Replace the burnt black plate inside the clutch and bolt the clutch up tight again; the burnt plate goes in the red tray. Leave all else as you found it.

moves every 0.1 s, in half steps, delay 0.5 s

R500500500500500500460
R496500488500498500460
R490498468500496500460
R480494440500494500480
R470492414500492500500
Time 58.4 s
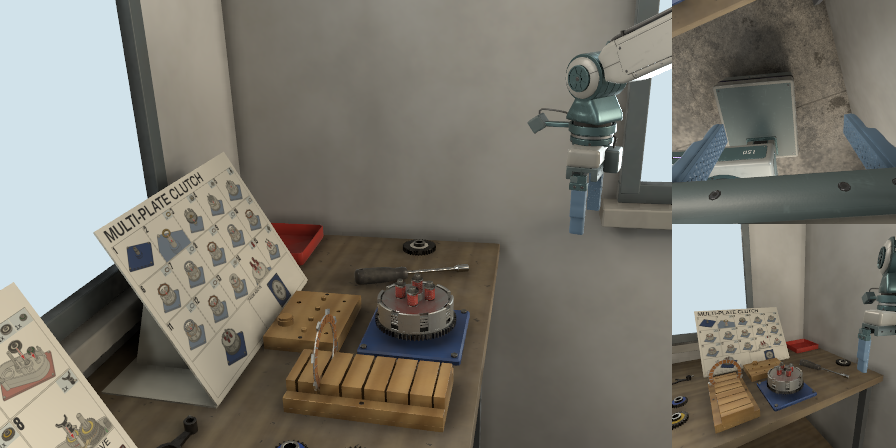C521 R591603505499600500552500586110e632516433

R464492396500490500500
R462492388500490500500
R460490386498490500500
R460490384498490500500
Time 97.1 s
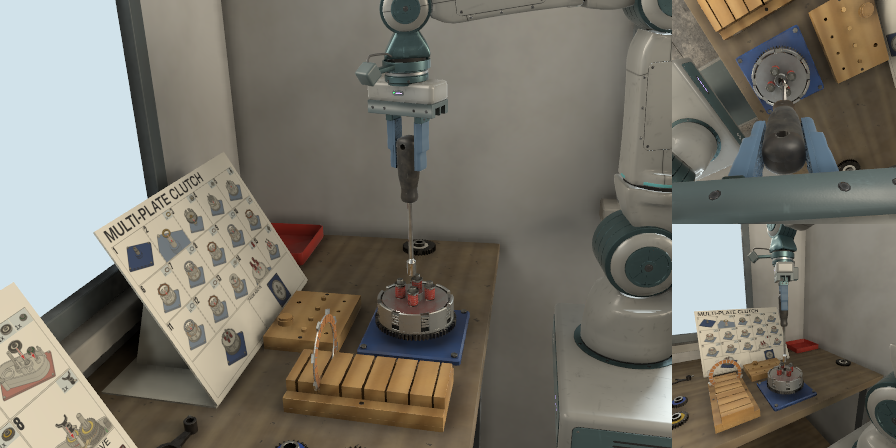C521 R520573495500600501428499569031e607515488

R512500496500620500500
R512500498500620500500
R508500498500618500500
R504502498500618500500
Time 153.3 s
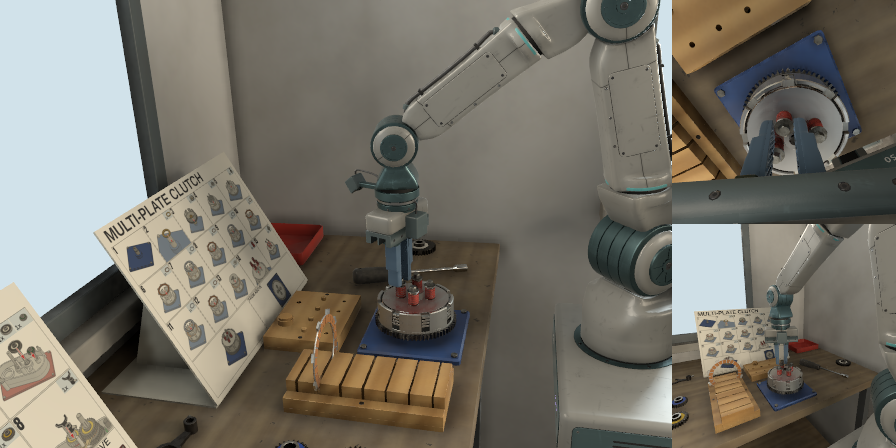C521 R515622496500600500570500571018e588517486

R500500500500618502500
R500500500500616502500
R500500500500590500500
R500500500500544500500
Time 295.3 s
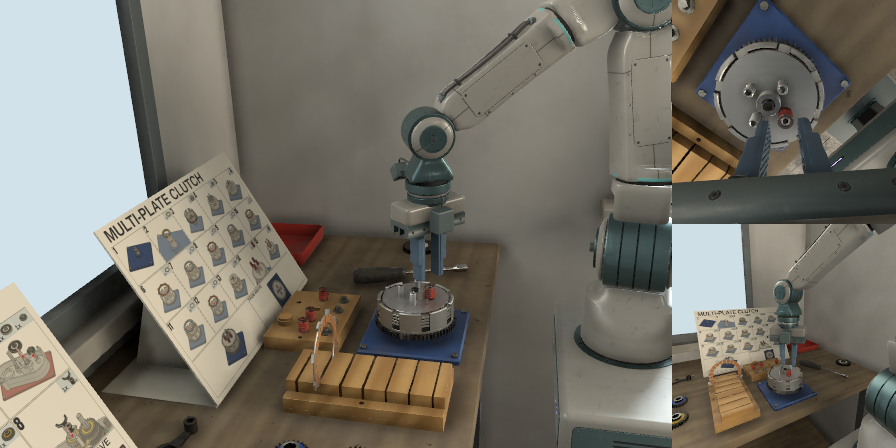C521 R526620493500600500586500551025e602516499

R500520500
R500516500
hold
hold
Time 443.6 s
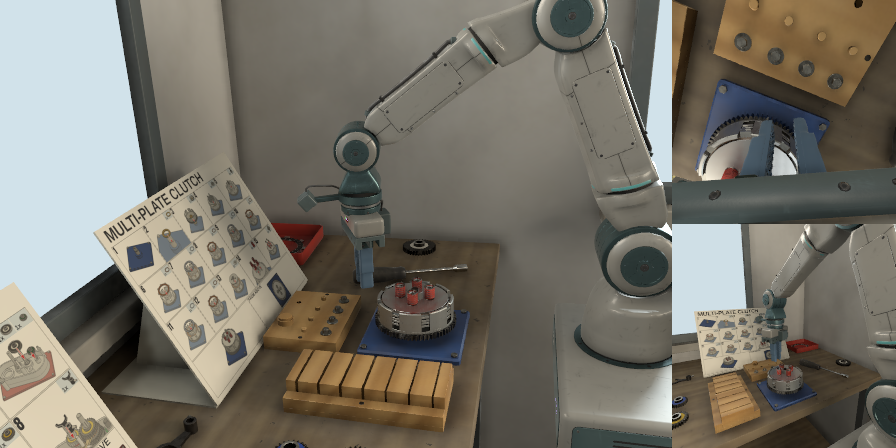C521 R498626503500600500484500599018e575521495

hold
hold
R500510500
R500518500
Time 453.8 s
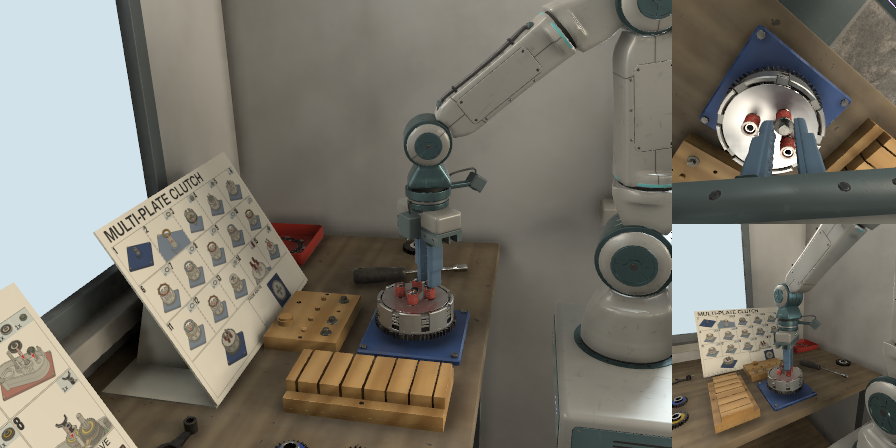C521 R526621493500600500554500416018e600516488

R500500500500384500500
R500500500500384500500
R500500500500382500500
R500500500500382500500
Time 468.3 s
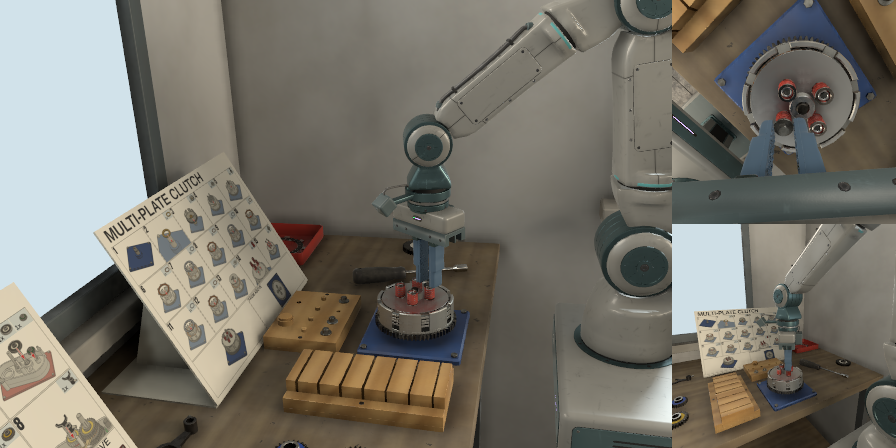C521 R526622493500600500428500569018e600516489

R500500502500382500500
R500500500500408500500
R500500500500456500500
R500500500500490500482
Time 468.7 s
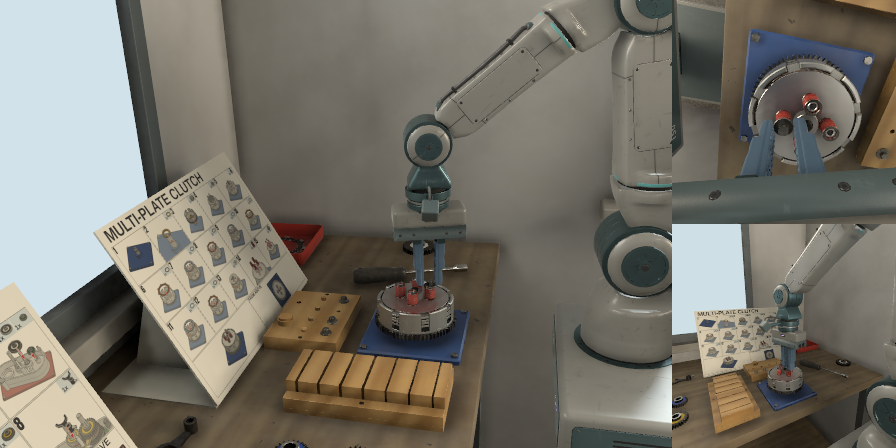C521 R526622493500600500401500489018e600516489

hold
hold
hold
R500500500500524500500
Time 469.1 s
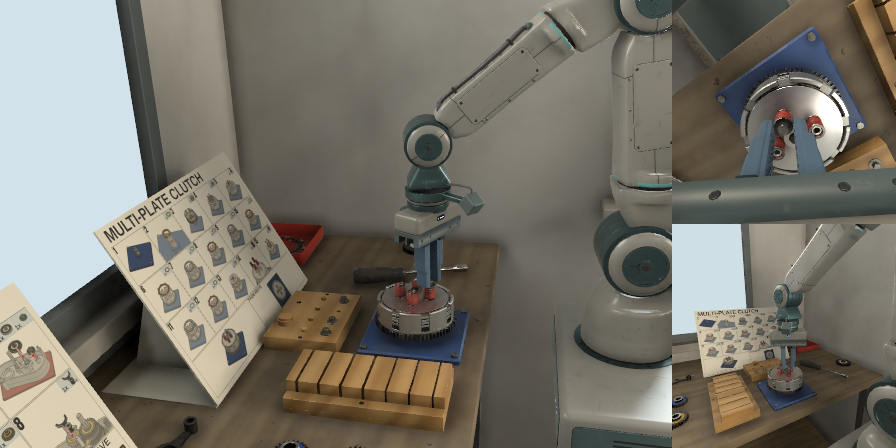C521 R526622493500600500433500426018e600516489

R500500500500570500500
R500500500500604500500
R500500500500612500500
R500500500500614500500
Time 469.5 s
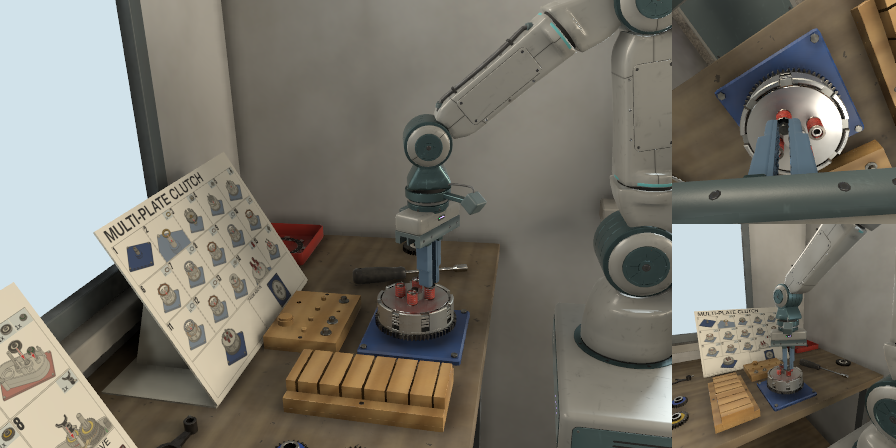C521 R526622493500600500434500425009e600516489

R500500500502614500500
R498500500502614500500
R498500500500614500500
R498500500500614500500
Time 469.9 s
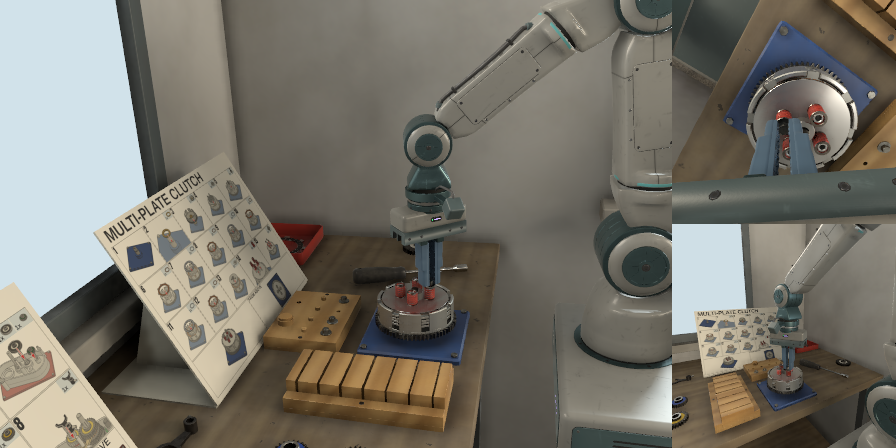C521 R526622493500600500404500471009e600516489

R498500500500614500500
R498500500502614500500
R498500500502614500500
R498500500500614502500
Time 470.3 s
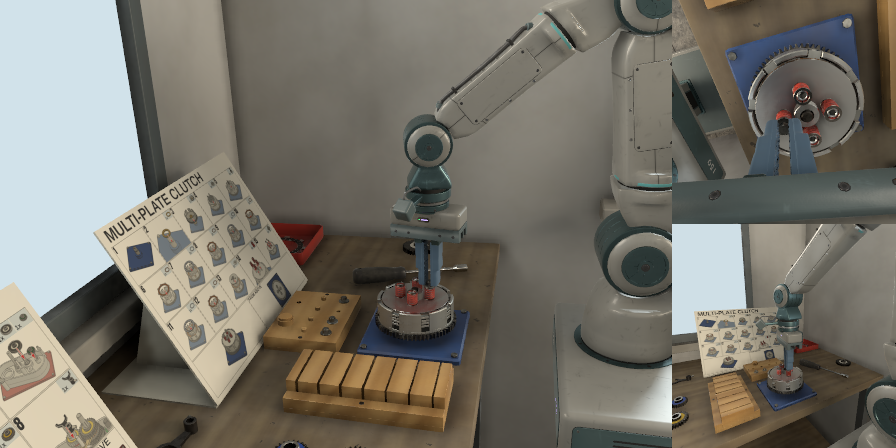C521 R526622493500600500415500553009e600516489

R498500500500614502500
R498500500500614500500
R498500502500614500500
R498500502502614500500
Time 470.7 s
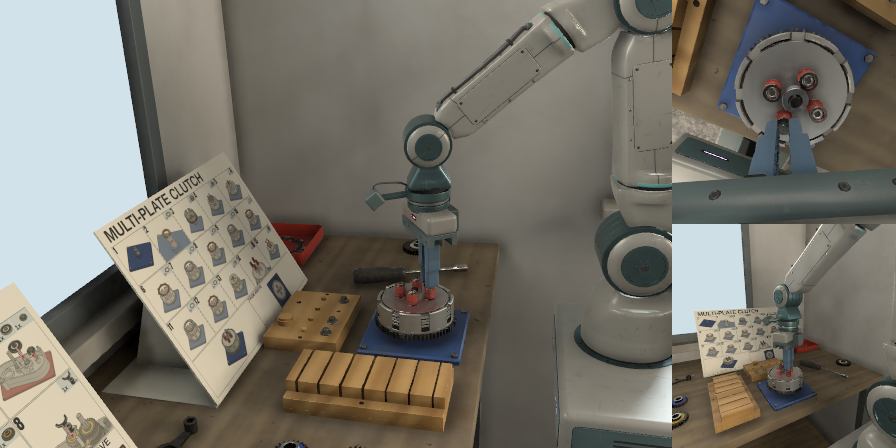C521 R527622493501600500483500599009e600516489

R498500502502614500500
R498500502502614500500
R498500502502616500500
R500500502502616500500
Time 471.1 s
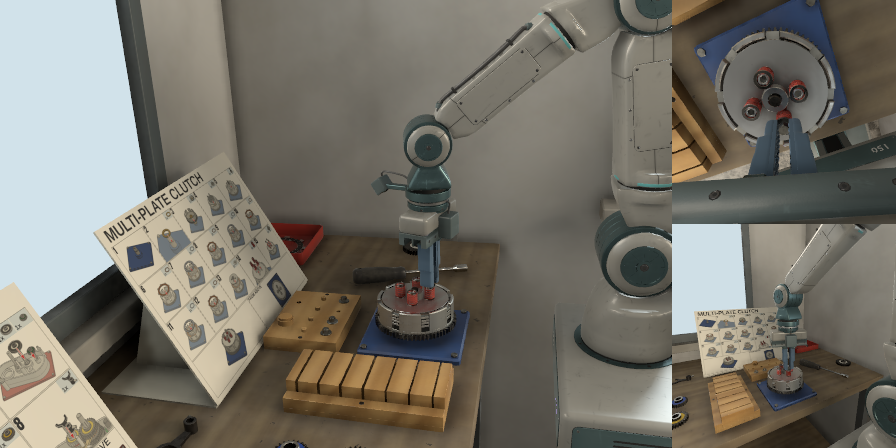C521 R526622493500600500563500578009e600516489

R500500502502614502500
R500500500502614502500
R500500500500614500500
R500500502500588500500
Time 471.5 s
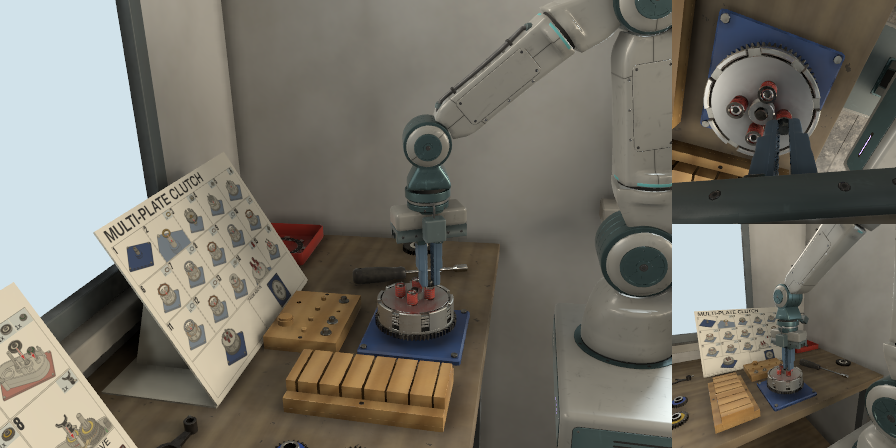C521 R526622493501600500600499504009e599516489

R500500500500544500500
hold
hold
hold
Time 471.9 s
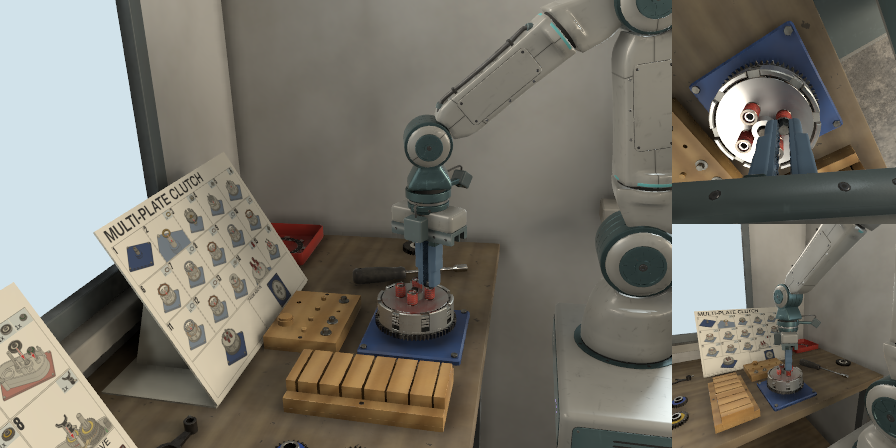C521 R526622493500600500568500427009e600516489

hold
hold
hold
hold
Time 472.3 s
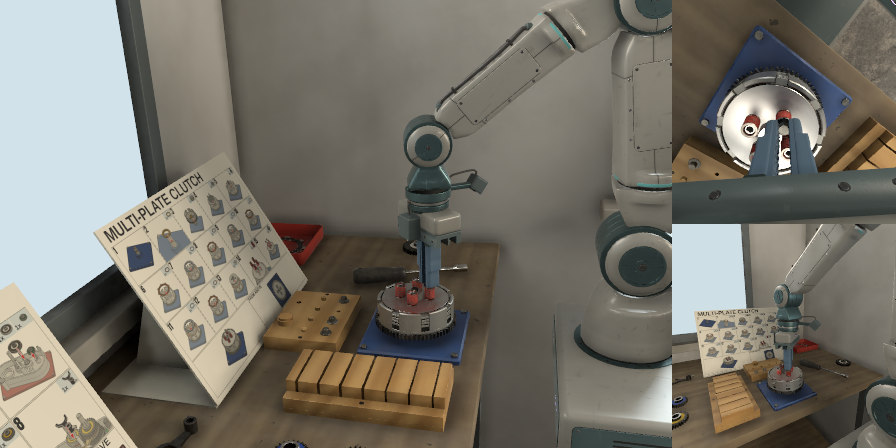C521 R526622493500600500544500410009e600516489

R500502500500500500510
R500502500500500500509
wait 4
R498480502500482500500
R494464500500460500500
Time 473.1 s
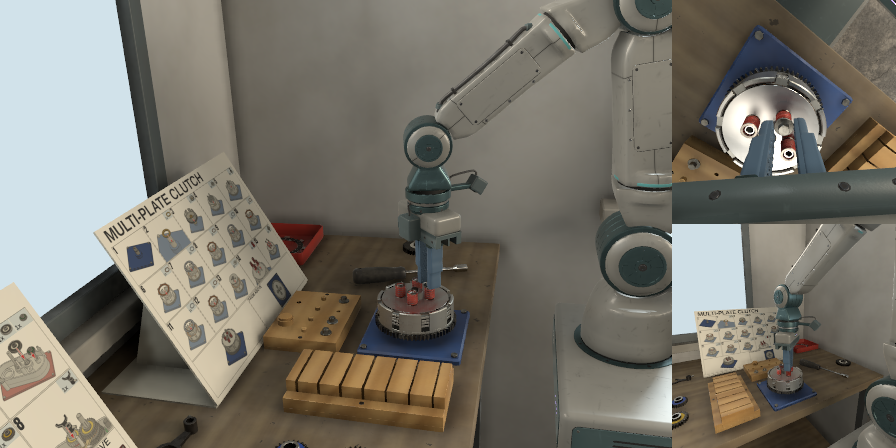C521 R526622493500600500544500410018e600516489

R480470498500432500500
R462486498500410500500
R444506496500398500500
R436518494500394500500
R430526494500394500500e424514526
R428528494500394500500
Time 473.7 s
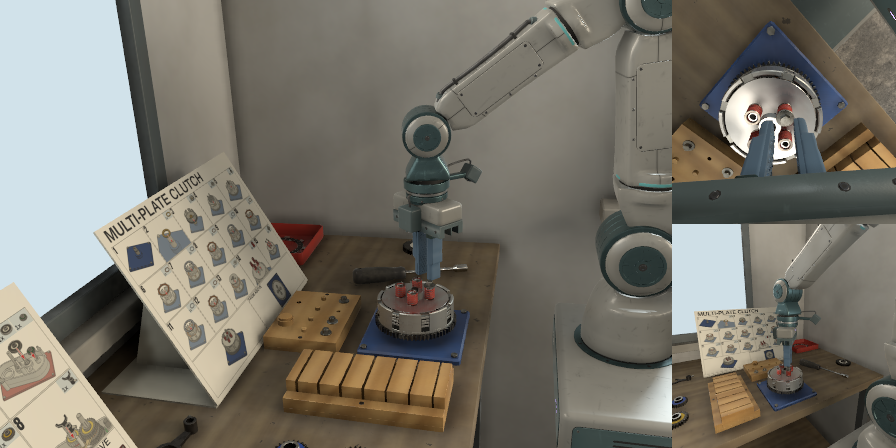C521 R525617493500600500561500421018e601516488

R430526496498394500500
R430526494498394500500
R430526494500394500500
R432528494500394500500
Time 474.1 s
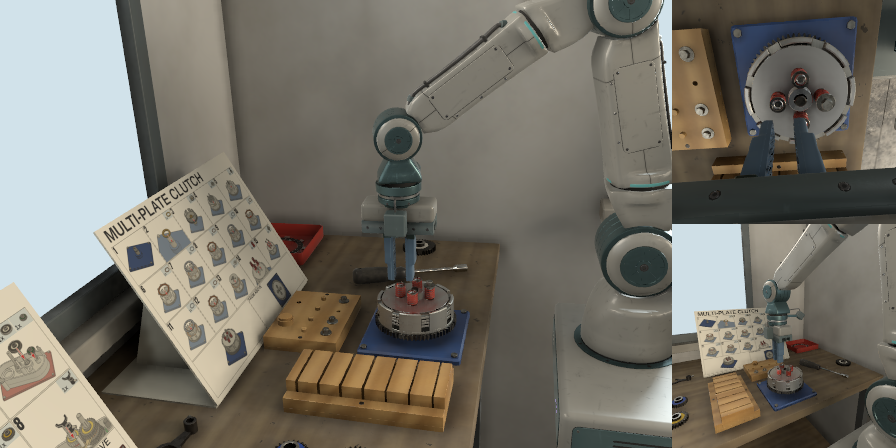C521 R513619492500600500599500485018e591517491

R436530494498394500500
R442532496498398502500
R462530498500418502500
R484526498500444502500
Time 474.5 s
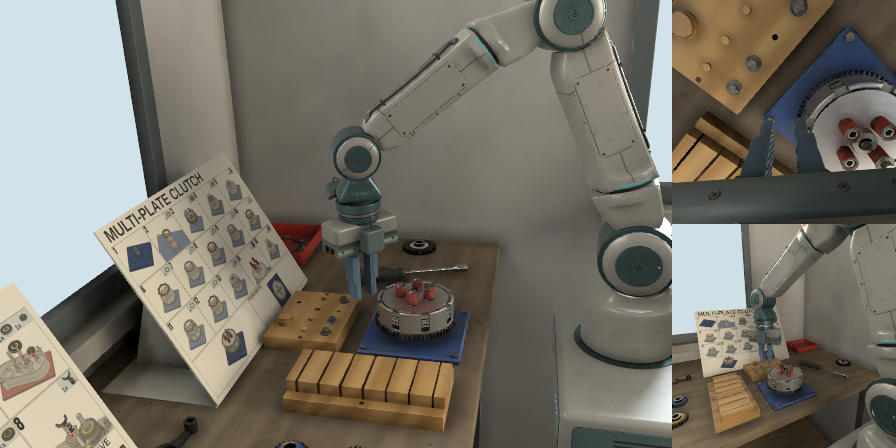C521 R498625490500600500580500560018e575521497

R496516500500472502500
R500506500500490500500
hold
hold
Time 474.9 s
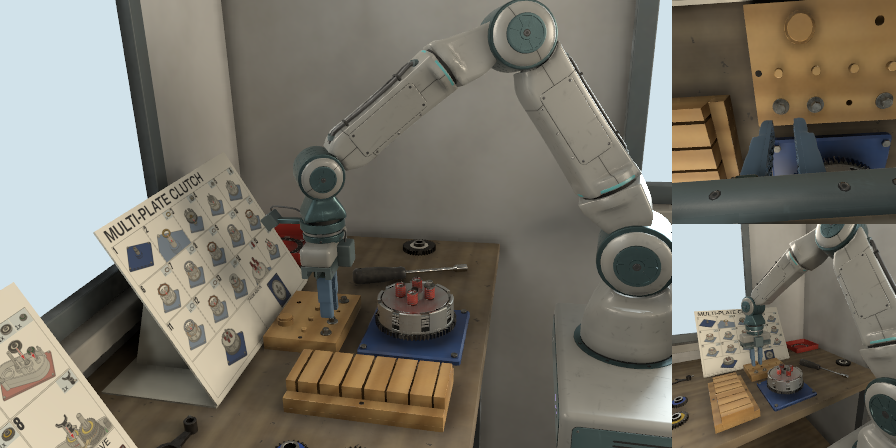C521 R485631489500600500517500599018e560529503

R502510500
R502520500
R500522500
R500518500
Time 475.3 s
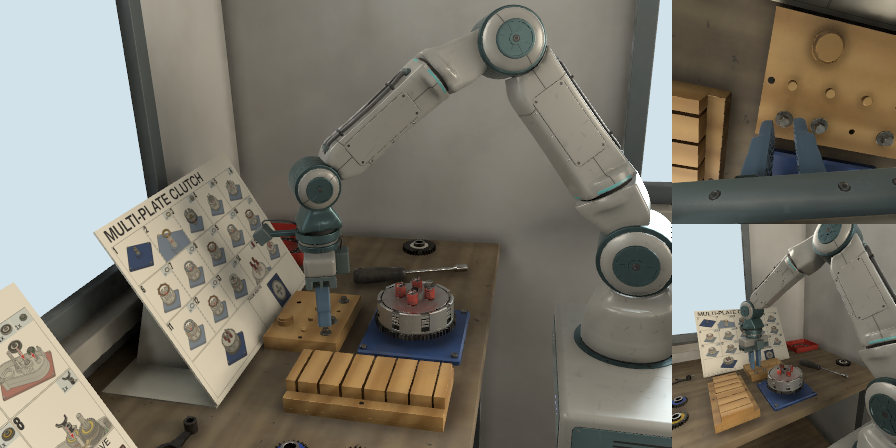C521 R483634489500600500497500600018e557531505

hold
R500504500
hold
R500500500500500500482
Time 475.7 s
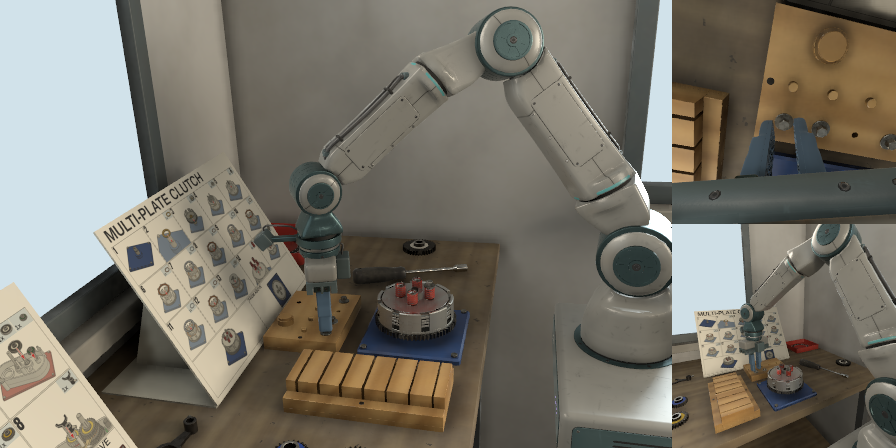C521 R483637489500600500498500600018e556532505

hold
hold
hold
hold
hold
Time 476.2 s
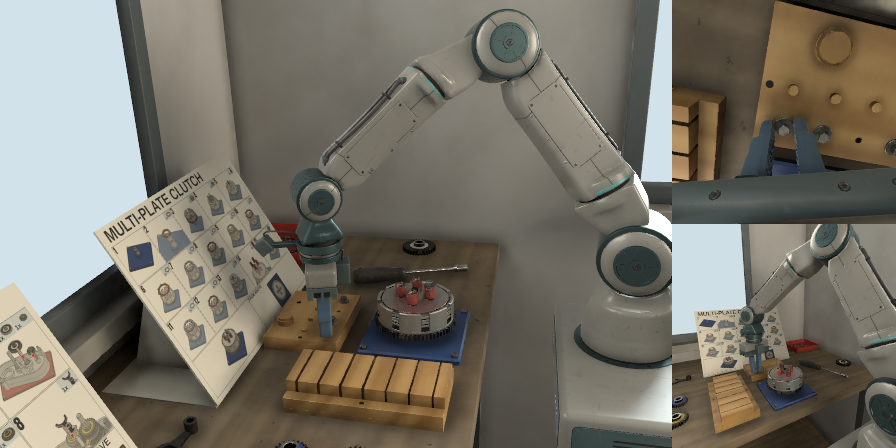C521 R483639489500600500498500600018e555532506

R500490500
R500482500
R500478500
R500478500
R500476500
R500476500500498500500e510496506
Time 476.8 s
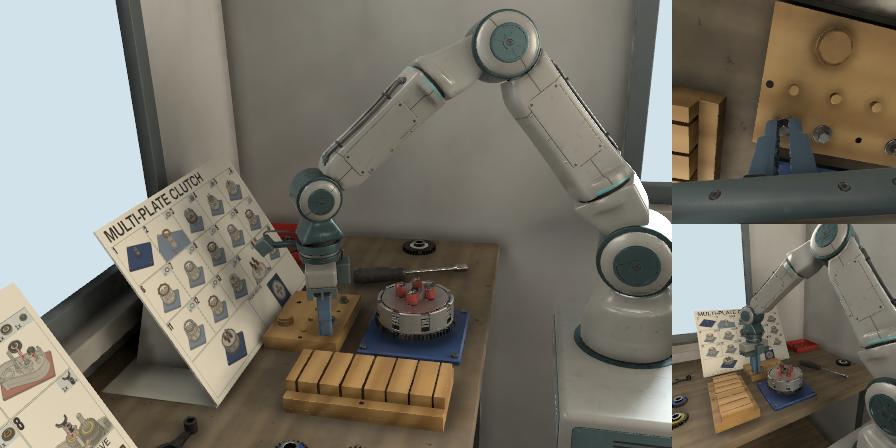C521 R483639489500600500498500600009e555532506

R502474502500478500500
R506468502500454500500
R518464500500426500500
R530464500498402500500
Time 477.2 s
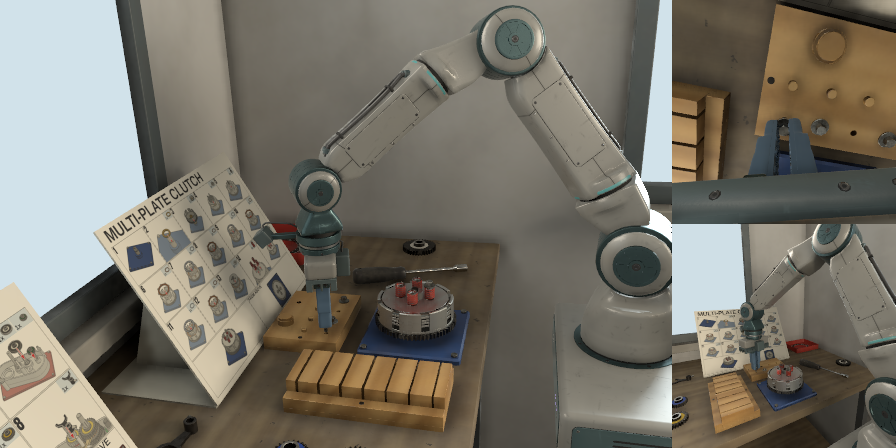C521 R484635489500600500498500600009e557531505

R544468500498392500500
R554474500500390500500
R558478498500390500500
R558478498500390500500
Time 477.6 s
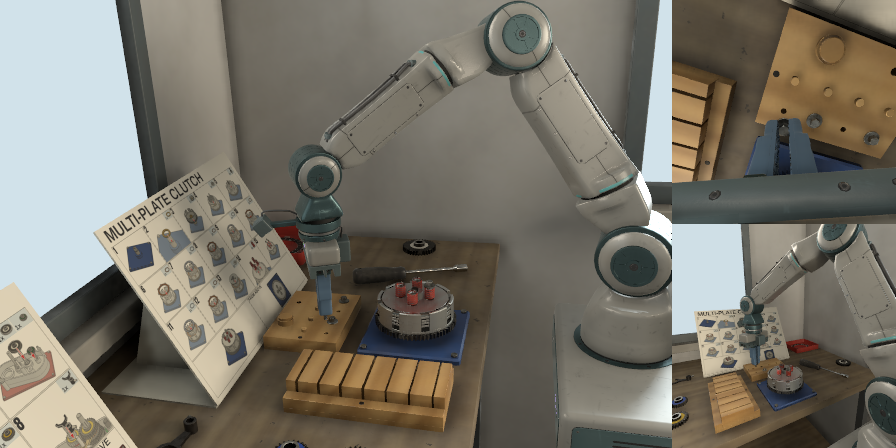C521 R484629489500600500481500598009e560530507

R558476500500388500500e558480500
R560476500500388500500
R560478500500390498500
R556480498500392498500
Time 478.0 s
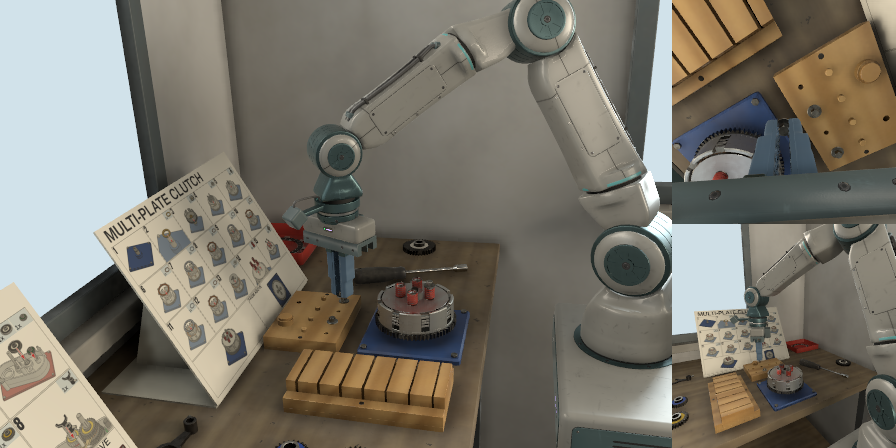C521 R493622489499600500418500557009e570525509

R544486498498408500500
R532492500498426500500
R528496500500436500500
R522504500500438500500
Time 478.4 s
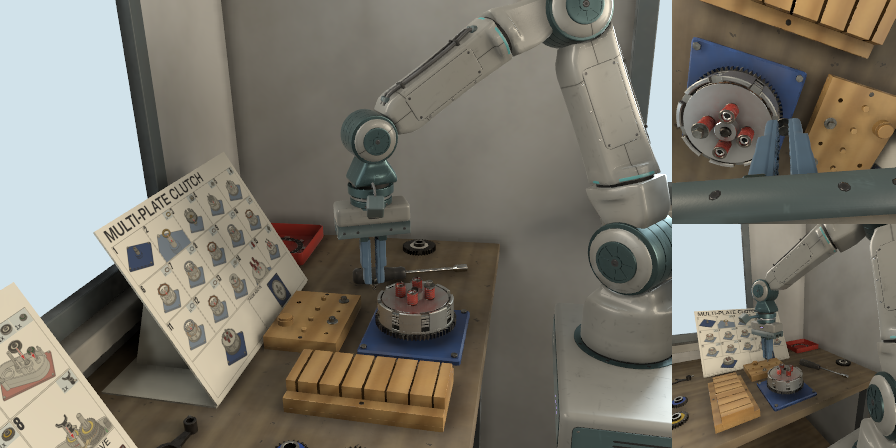C521 R506617489499600500402499478009e583520508

R514514500500436500500
R506516502500450500500e496504546
R502510500500476500500
hold
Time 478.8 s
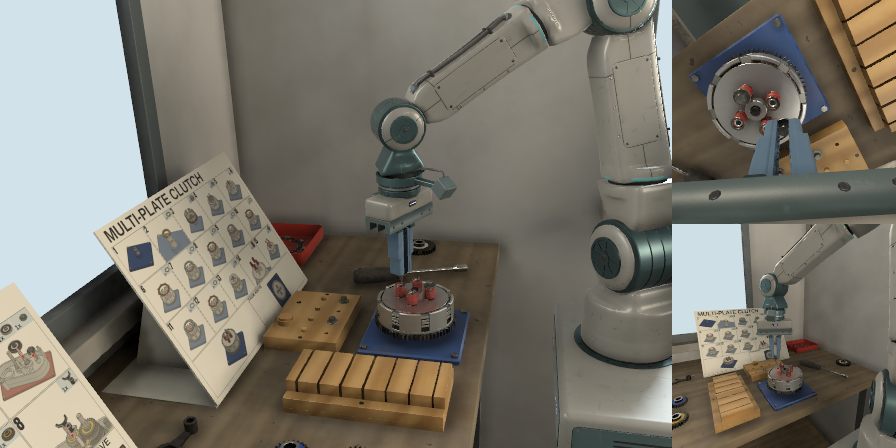C521 R516614489500600500443500418009e596516497

R500500498500500500500
hold
hold
hold
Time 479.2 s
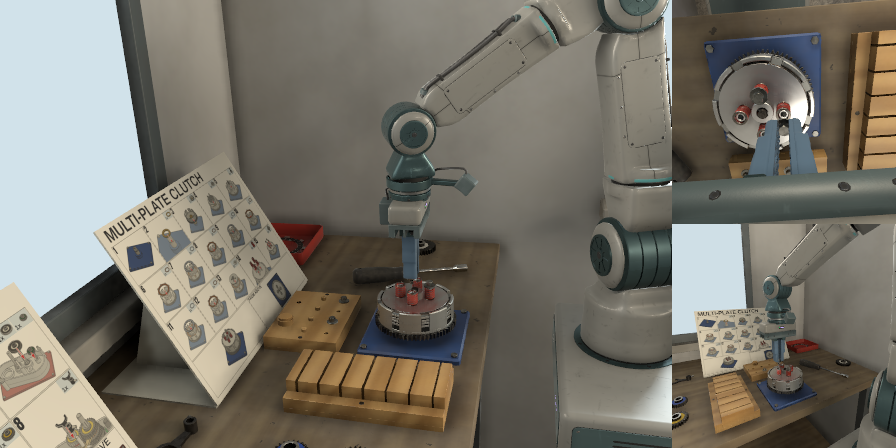C521 R519617489500600500477500403009e596517499

R500500502e500502514
R500504502e498504522
R500508502e494506524
R500510498e494504518
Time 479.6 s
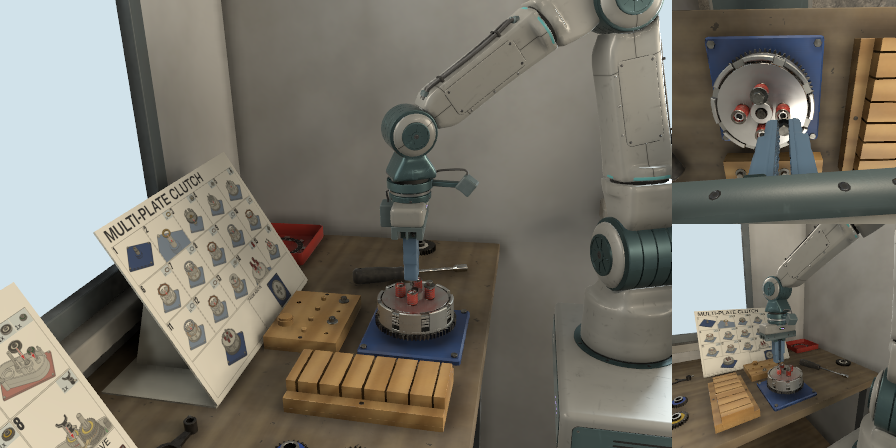C521 R519617489500600500480500402009e596517501

R500510500
R500510500
R500510500
R500510500
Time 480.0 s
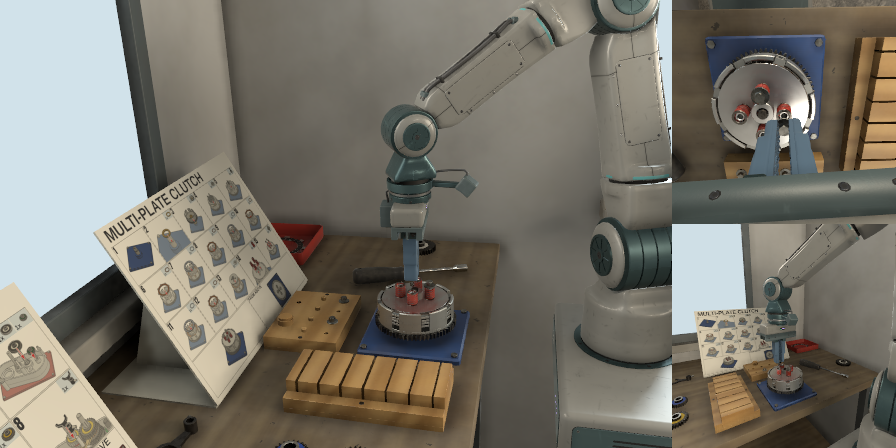C521 R519617489500600500480500402009e595517503

R500510500
R500508500
hold
hold
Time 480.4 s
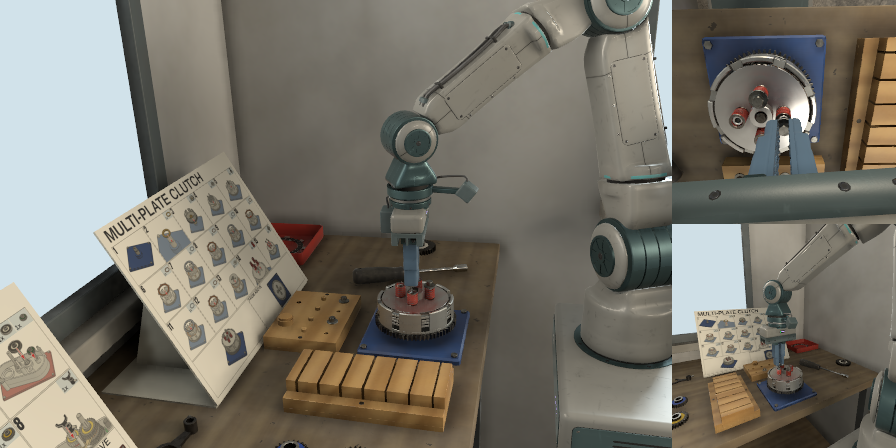C521 R519620489500600500480500402009e594518506

hold
R500500500500546500500
R500500500500594500500
R500500500500612500500
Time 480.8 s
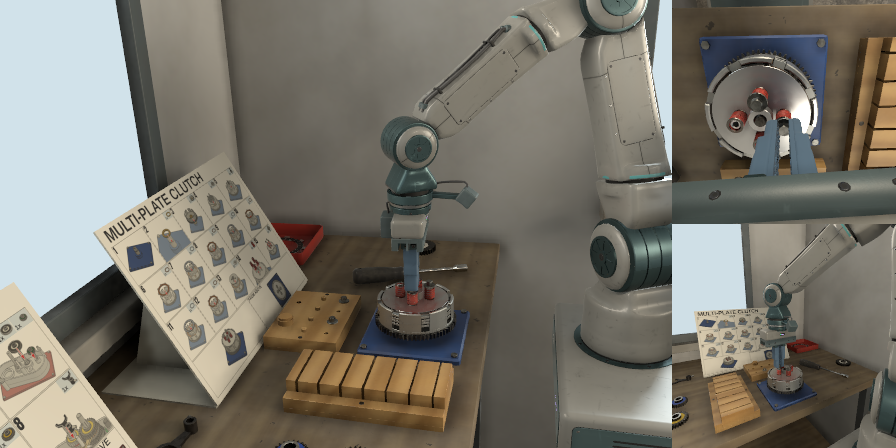C521 R519622489500600500480500402009e593518507

R500500500500612500500
R500500500500612498500
R500500500500614498500
R500500500500614500500
R500500500500612500500
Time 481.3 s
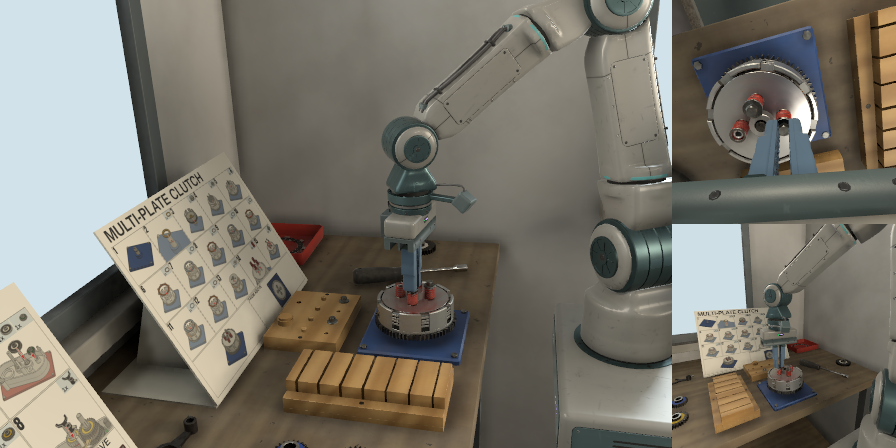C521 R519622489500600500440500420009e594517500

R500500500500612498500
R500500500500614498500
R500500500500614500500
R500500500500614500500
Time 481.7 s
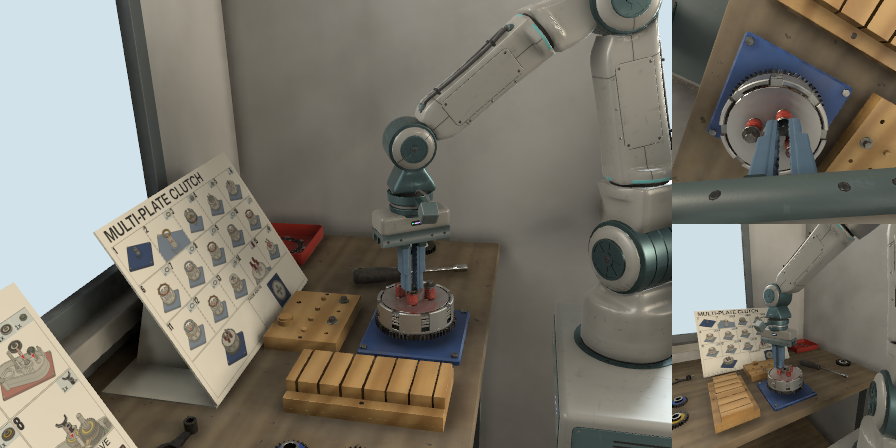C521 R519622489500600500402500482009e593517496

R500500500500614498500
R500500500500614498500
R500500500500612500500
R500500500500612500500
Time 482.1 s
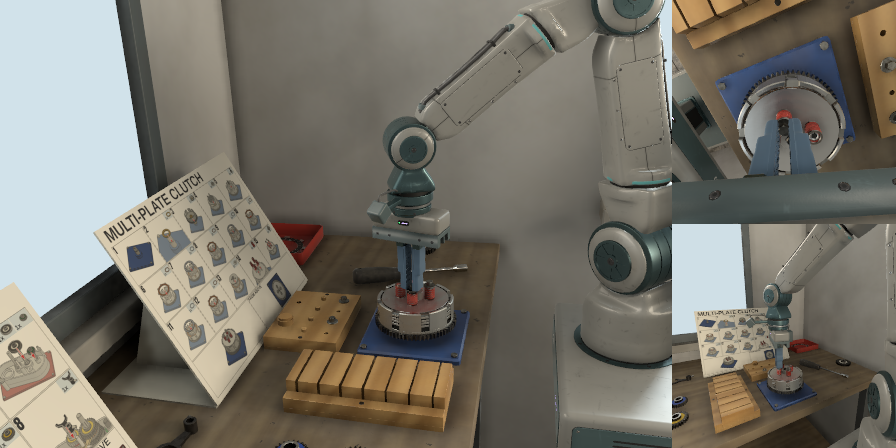C521 R519622489500600500421500561009e593517495

R500500500500614498500
R500500500500614498500
R500500500500614500500
R500500500502614500500
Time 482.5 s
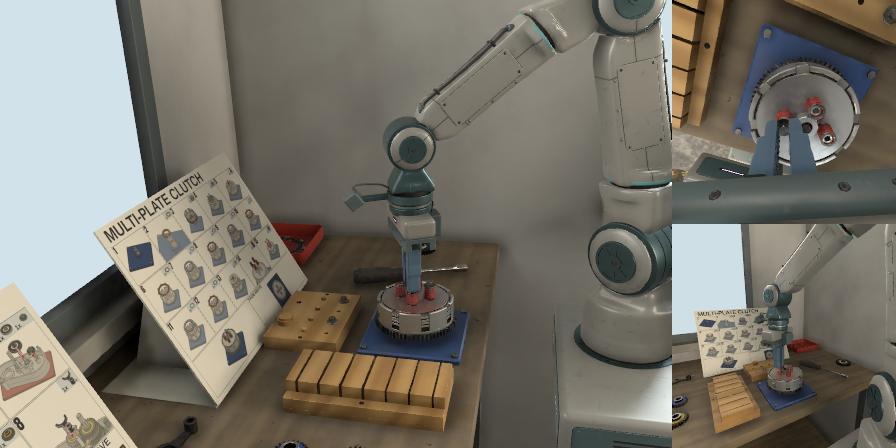C521 R519622489500600500494500600009e593517494

R500500500502614500500
R500500500500612500500
R500500500500612500500
R500500500500614500500
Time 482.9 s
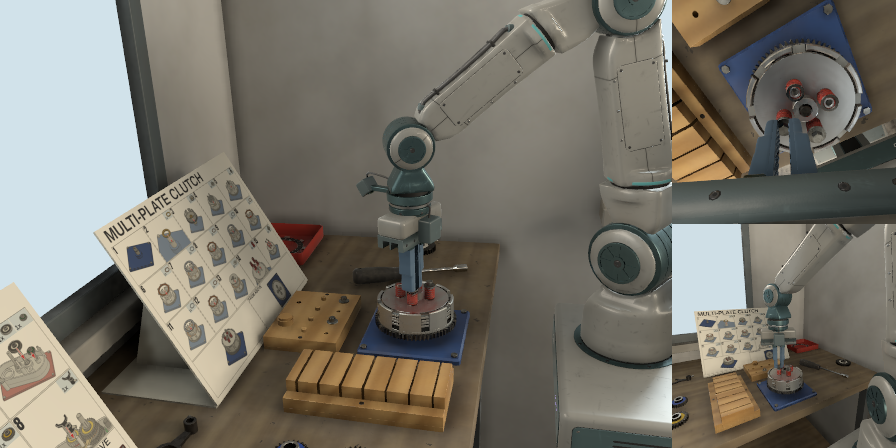C521 R519622489500600500571500571009e593517493

R500502500500614500500
R500502500500606500500
R500500500500566500500
R500500500500524500500
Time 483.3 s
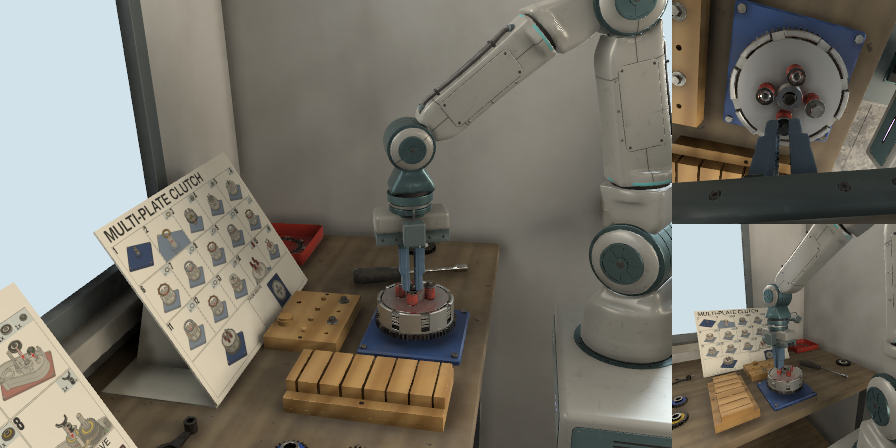C521 R519622489500600500600500494009e593516492

hold
hold
R500500500500500500510
R500500500500502500509
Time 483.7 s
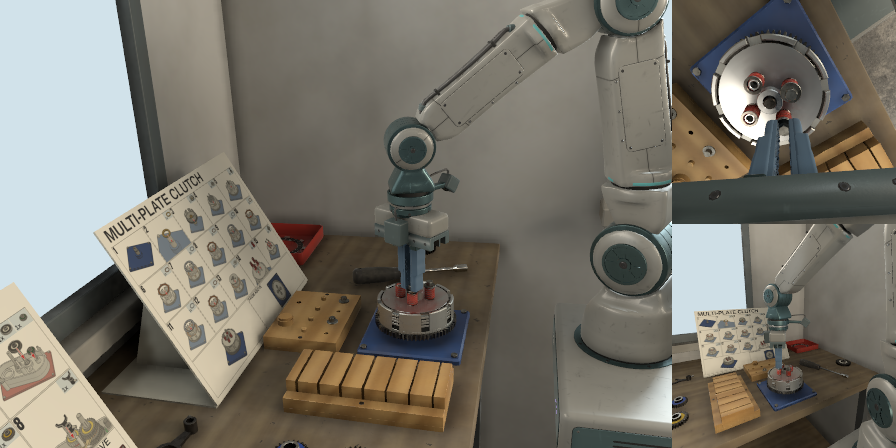C521 R519622489500600500558500419009e594516492

hold
hold
R500500500500490500500
R500500500500450500500
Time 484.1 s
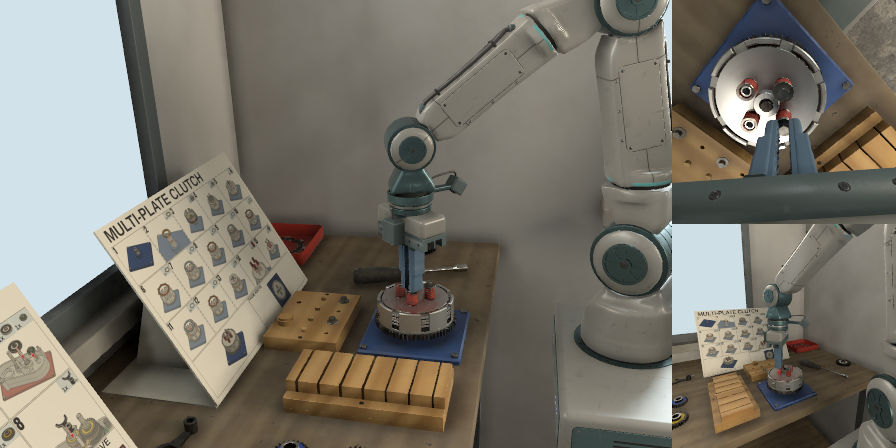C521 R519622489500600500555500416009e594516492

R500500500500408500500
R500500500500388500500
R500500500500384500500
R500500500500384500500
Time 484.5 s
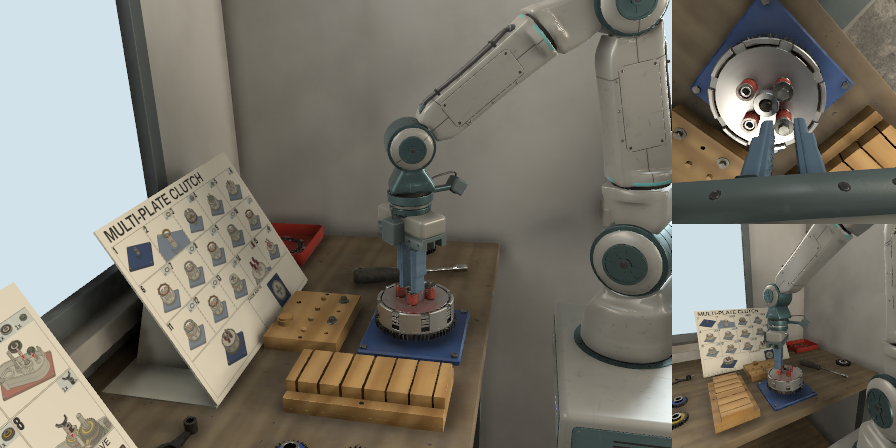C521 R519622489500600500555500416018e594516492

R500500502500384500500
R500500502500382500500
R500500500500382500500
R500500500500382500500
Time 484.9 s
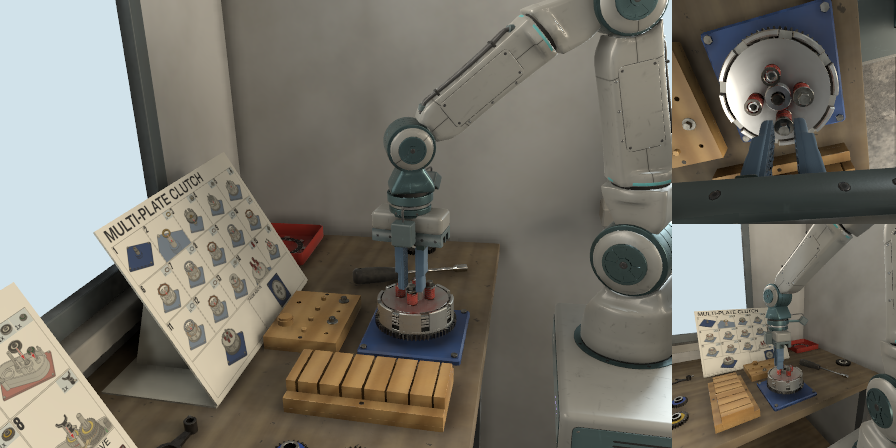C521 R519622489500600500598500479018e593516492

R500500500500384500500
R500498500500384500500
R500498500500382500500
R500500500500382500500
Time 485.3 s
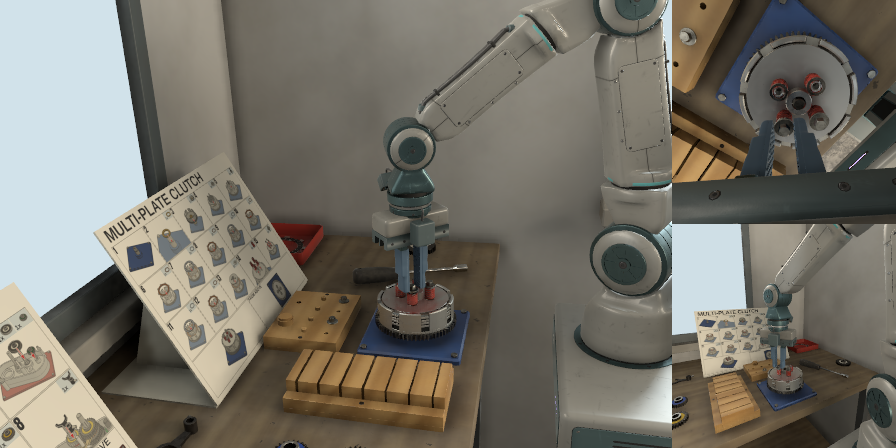C521 R519622489500600500579500561018e593516492

R500500500500384500500
R500500500500384500500
R500500500500384500500
R500500500500382500500
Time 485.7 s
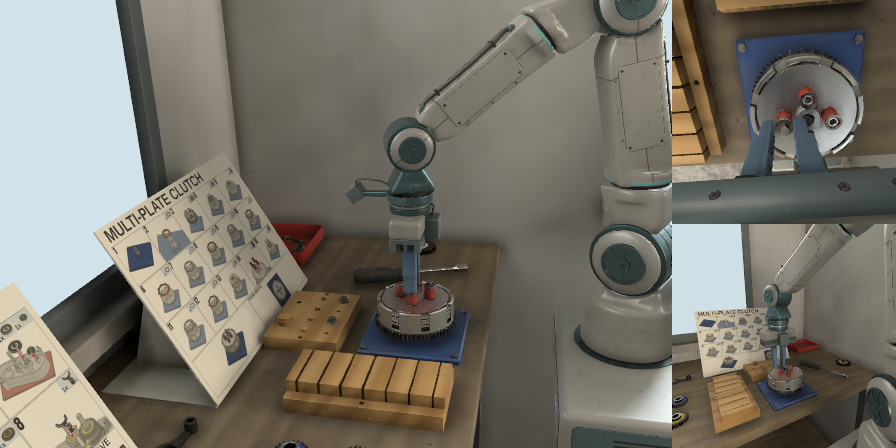C521 R519621489500600500515500599018e593516492

R500498500500382500500
R500498500500384500500
R500500502500384500500e500500508
R500500502500382500500
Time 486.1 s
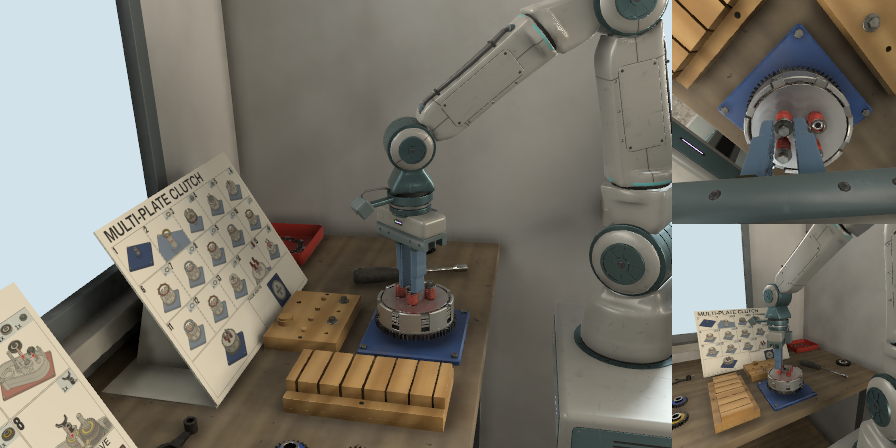C521 R519622489500600500434500575018e593516492

R500500500500384500500
R500500498498384500500
R500500500498390500500
R500500500500430500500
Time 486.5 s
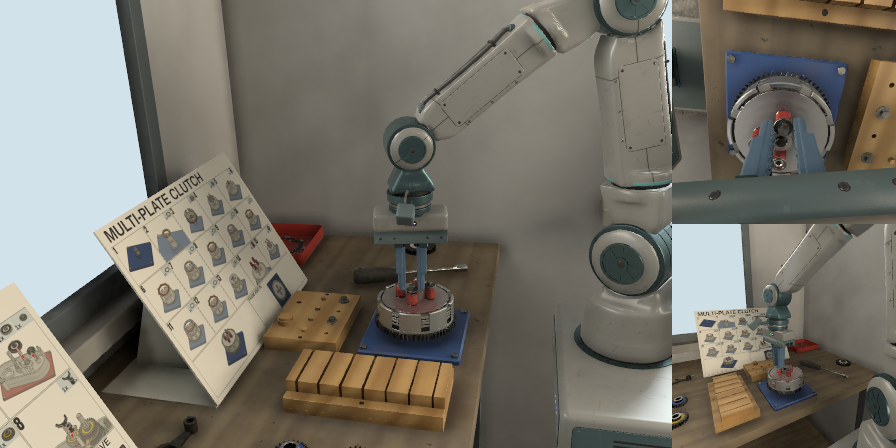C521 R519621489500600500400500497018e593516492

R500500500500476500482
hold
hold
R500500500500500502500
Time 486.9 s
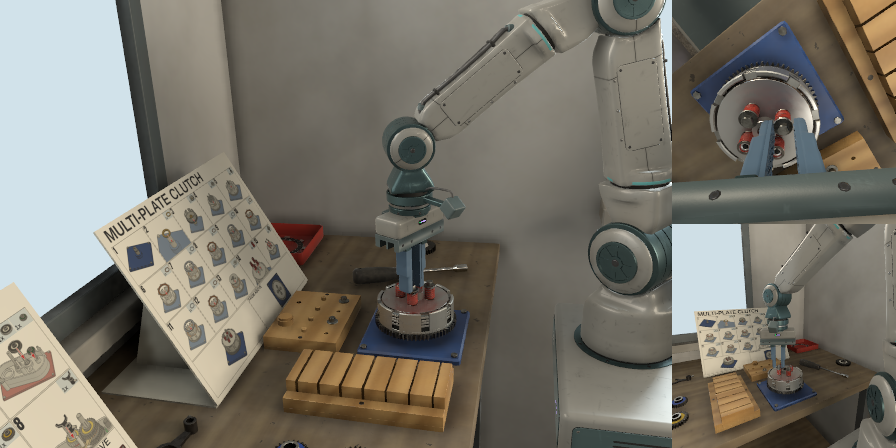C521 R519622489500600500437500422018e593517494

R500500500500508502500
R500500500500548500500
R500500500500592498500
R500500500502612500500
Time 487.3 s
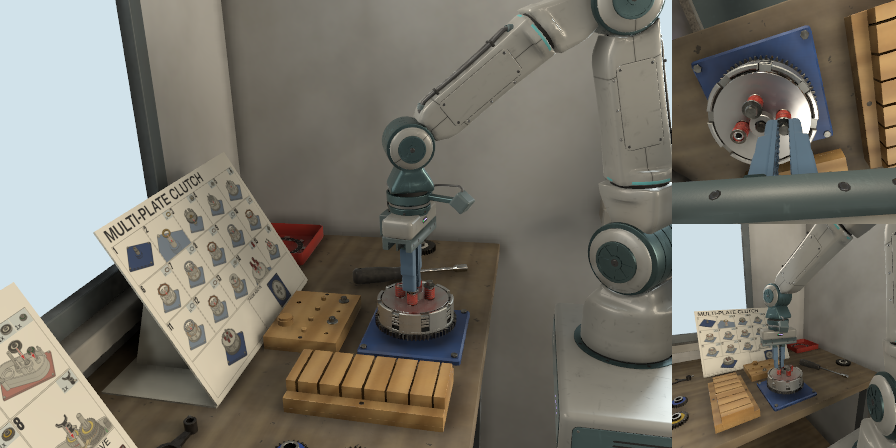C521 R519622489500600500455500411009e593517494

R500500500502616500500
R500500500500618500500
R500500500500618500500
R500500500500616500500
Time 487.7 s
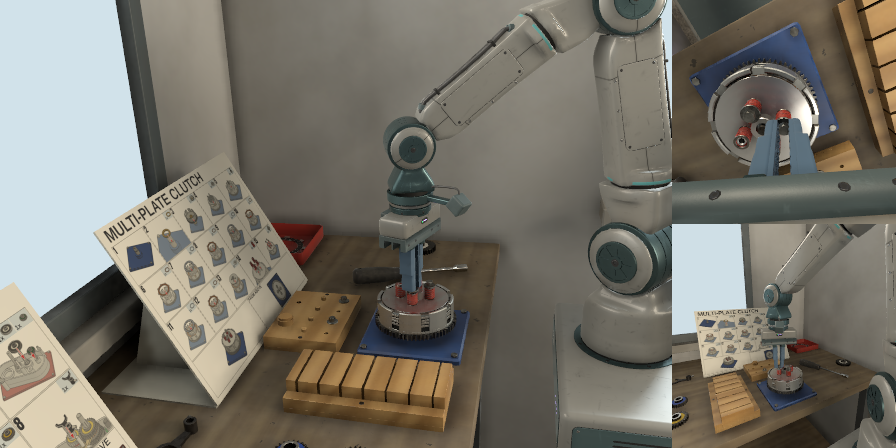C521 R519622489500600499434499425009e594516493

R500500500500616498500
R500500500500618498500
R500500500500618500500
R500500500500616500500
